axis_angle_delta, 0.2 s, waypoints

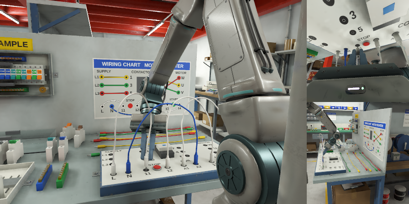R 338 77 63, -49 31 -82, -53 -85 0, 10. Base. Camera -118 289 292, 88 -45 -14, -45 -89 2

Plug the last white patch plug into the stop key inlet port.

position: 0.0 0.0 -0.4; rotation: -0.88 0.47 0.11 0.6; gripper: 0.0
base: 0.1 0.0 0.0
